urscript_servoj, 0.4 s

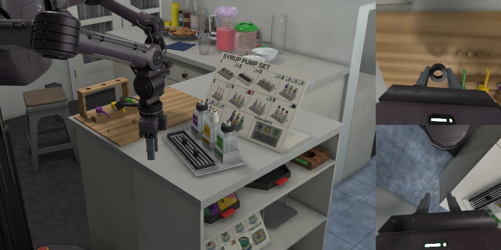R joints 100 32 -118 96 -66 6 155, 490 -155 160, 0 0 -100, 4 100 0, 40. L joints 92 76 -119 89 -63 1 -126, 416 478 97, 0 0 -100, -76 -65 0, 42. Torso joints 818. Base. Camera 680 -1274 783, -7 90 -43, 100 7 -1
servoj([1.7503, 0.5639, -2.0675, 1.6749, -1.1563, 0.1058, 2.7066]) # right
rq_move(161) # right
servoj([1.6114, 1.3281, -2.0827, 1.5589, -1.0955, 0.0134, -2.2020]) # left
rq_move(158) # left
set_torso([0.818])
set_base([0.000, 0.000, 0.0000])

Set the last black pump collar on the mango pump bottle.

servoj([1.7505, 0.5639, -2.0671, 1.6772, -1.1566, 0.1045, 2.7086]) # right
servoj([1.6107, 1.1434, -1.9431, 1.6461, -1.2334, -0.0113, -1.1633]) # left
rq_move(180) # left
set_base([0.000, 0.000, 0.0005])
